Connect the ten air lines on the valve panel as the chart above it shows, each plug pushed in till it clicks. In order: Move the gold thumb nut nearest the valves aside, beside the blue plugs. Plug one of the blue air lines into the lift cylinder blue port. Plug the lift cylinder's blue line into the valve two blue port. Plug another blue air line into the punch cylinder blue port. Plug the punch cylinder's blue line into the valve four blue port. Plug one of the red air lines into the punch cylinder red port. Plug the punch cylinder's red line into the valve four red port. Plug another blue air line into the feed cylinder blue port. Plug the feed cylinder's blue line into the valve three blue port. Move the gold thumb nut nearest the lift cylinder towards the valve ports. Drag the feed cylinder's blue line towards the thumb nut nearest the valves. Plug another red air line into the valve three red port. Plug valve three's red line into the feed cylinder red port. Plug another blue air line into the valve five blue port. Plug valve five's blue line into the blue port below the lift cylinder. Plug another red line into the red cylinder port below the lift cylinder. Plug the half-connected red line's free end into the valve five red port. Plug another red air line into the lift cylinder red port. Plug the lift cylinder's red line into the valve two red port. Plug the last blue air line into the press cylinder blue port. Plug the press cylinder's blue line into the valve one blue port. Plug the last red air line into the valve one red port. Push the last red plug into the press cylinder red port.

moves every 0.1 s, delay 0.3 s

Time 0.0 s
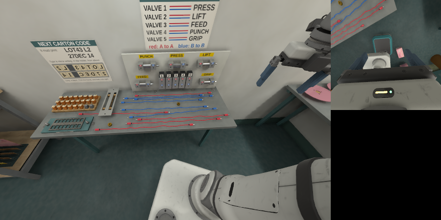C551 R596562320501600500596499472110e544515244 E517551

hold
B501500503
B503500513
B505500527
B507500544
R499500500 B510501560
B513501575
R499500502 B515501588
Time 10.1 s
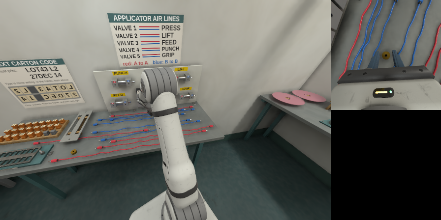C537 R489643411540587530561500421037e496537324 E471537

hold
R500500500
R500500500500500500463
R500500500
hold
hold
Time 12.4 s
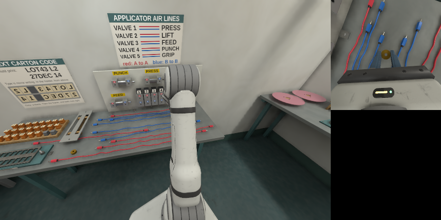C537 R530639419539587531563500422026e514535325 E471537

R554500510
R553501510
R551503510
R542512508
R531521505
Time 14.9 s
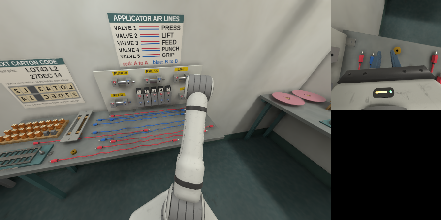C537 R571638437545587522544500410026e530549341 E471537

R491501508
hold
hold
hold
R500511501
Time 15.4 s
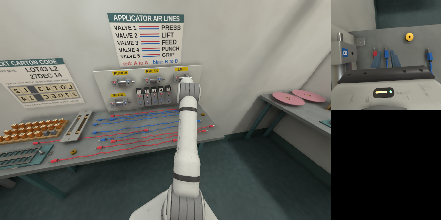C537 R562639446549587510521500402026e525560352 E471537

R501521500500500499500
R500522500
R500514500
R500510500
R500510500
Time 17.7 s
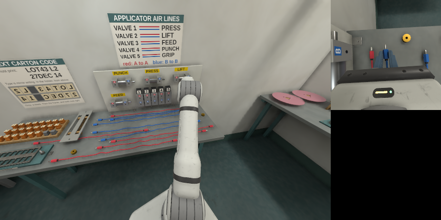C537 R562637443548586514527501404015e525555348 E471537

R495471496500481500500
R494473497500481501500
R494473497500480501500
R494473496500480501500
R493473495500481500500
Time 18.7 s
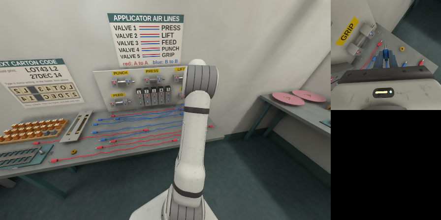C537 R556603437528587542584500445015e526534322 E471537

R495475497500481500500
R495476498500481500500
R495477499500480500500
R494479501499480500500
R494482505499481501500
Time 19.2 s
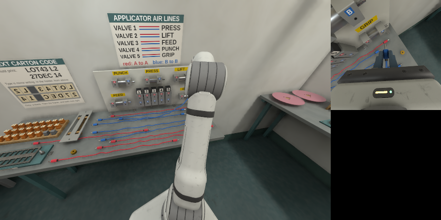C537 R553591435513587547597500474015e527531317 E471537

R493489515500482501500
R492496525500485500500
R492506532500489500500
R493511532500493500500
R496508520
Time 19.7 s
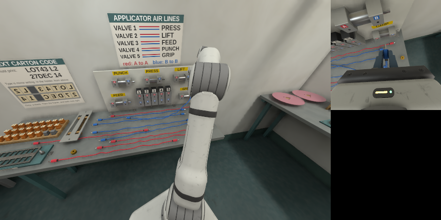C537 R550581439494587548599500512015e530535323 E471537

R498503507
R500499500501500500500
hold
hold
hold
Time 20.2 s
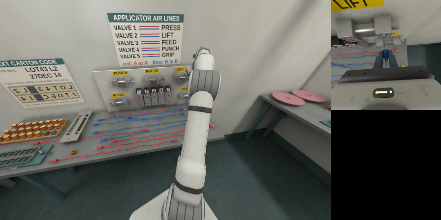C537 R547584449490587547598500521015e532541331 E471537

hold
hold
hold
hold
hold
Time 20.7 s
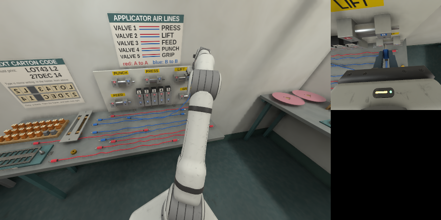C537 R547584449490587548598500521015e532541331 E471537

hold
hold
hold
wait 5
R499499503
R498499506
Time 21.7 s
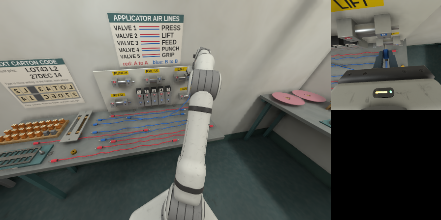C537 R547584449490587548598500521015e532541331 E471537

R498500507
R498500508500499500500
R498499508
R498500510
R498500510
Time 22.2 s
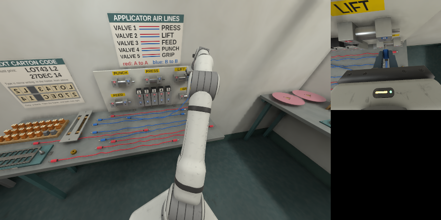C537 R546584452490587547598500521015e532543334 E471537

R498500511
R497500511
R497500513
R497500512
R497500513
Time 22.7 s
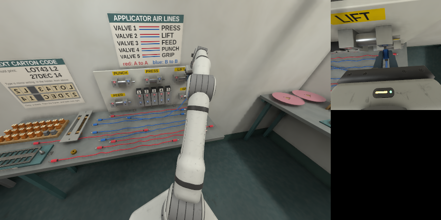C537 R545584456490588547598500521015e532547339 E471537

R497500513
R498500509
R499499503
R500499499
R500499498
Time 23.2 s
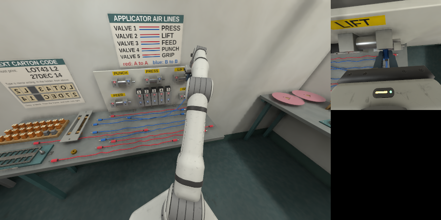C537 R545584459490589545598500522015e532551344 E471537

R500499498
hold
hold
R500499498499500500511
hold
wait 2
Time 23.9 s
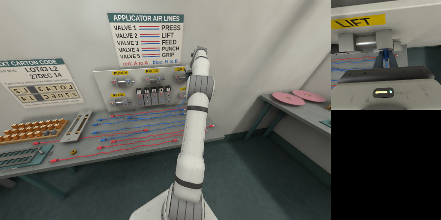C537 R545584458490587548598500521015e532549340 E471537

hold
hold
R501492494
R503477485500499500500
R499469476501497500500
R489472473501495500500
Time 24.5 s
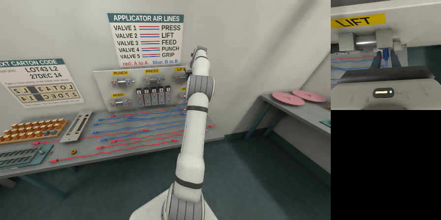C537 R545584457490588547598500521026e532548340 E471537

R474486475500491500500
R460501479499488500500
R452513482499486500500
R449519485500486500500
R449521487500487501500
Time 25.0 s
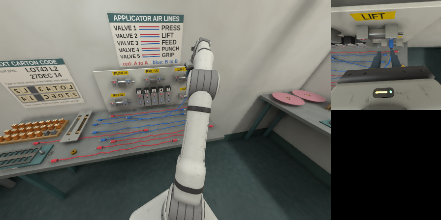C537 R541573446486587547596500529026e530540330 E471537

R450521487500487501500
R450521487500486501500
R450521487500486500500
R450521488500487500500
R451521488500487500500
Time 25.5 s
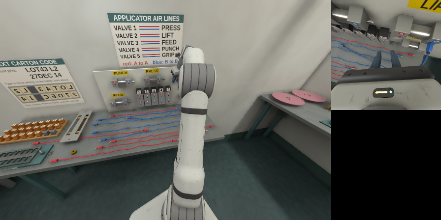C537 R512583437474587541584500554026e520533320 E471537

R451521487500487501500
R451521488500487501500
R451521488500487500500
R450522488500487500500
R450522487500487501500
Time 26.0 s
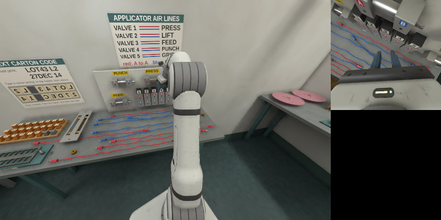C537 R488594431465587535570500571026e514532319 E471537

R451521487500487501500
R451520487500486501500
R451521488500486500500
R451522488500486500500
R452523488500486501500
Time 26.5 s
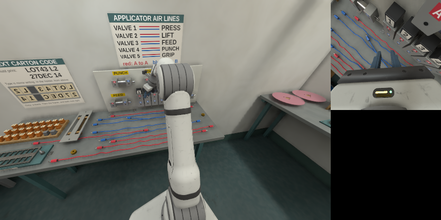C537 R459607424457587524549500587026e504535323 E471537

R455524489500487501500
R459527490500488501500
R468530491500490501500
R478532494500493501500
R489533497500495500500
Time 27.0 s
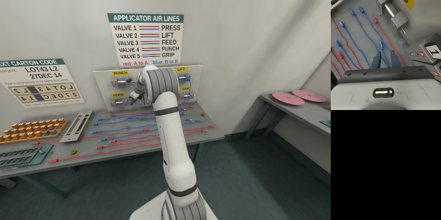C537 R433619417452587513526500597026e494541329 E471537

R495535498500497500500
R500528499
R501514500
hold
hold
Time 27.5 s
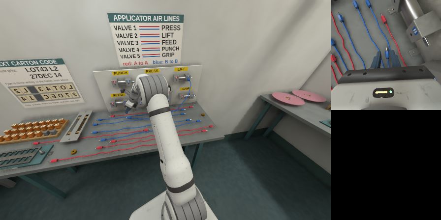C537 R425637415451587507515500599026e489547335 E471537

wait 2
R503511500500499500497
R505521500
R504522501
R502514500
R501510500
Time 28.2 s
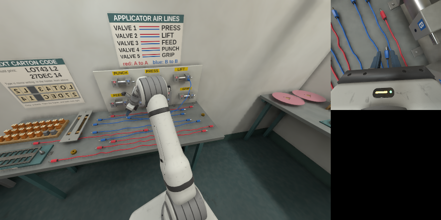C537 R426642415451587507515500599026e489549337 E471537

R500509500
R500506500
hold
hold
R500500500500500500477
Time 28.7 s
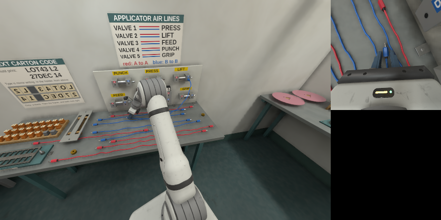C537 R426649415451587507515500599023e488551339 E471537

hold
hold
hold
hold
hold
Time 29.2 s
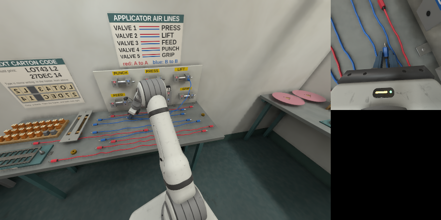C537 R426649416451587507515500599016e488551339 E471537

R501482495500501500500
R503465491500503500500
R507456490501507500500
R511460493500511500500
R516468496500514500500
R520475499500517500500
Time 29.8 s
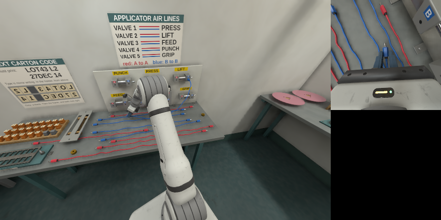C537 R428638413451587510520500598015e491545332 E471537

R522482501500519500500
R524487502500519500500
R526491502500518500500
R527493502500518500500
R527496502500519499500
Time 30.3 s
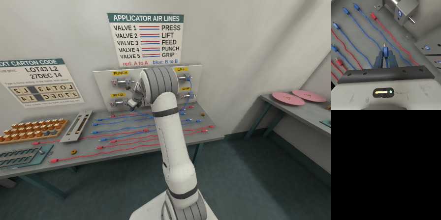C537 R438625412456586525549500587015e497535321 E471537

R528498502500519499500
R528501502500519500500
R526502502500519500500
R524503502500519500500
R522503503500519499500
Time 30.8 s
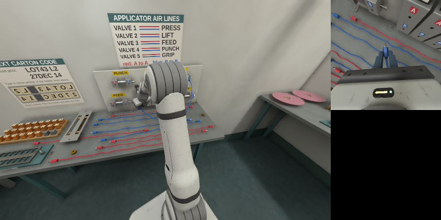C537 R452623413465586537573500568015e501531315 E471537

R521505505500519499500
R518507510500518500500
R512510519500516500500
R506512528500513500500
R499514533500509499500
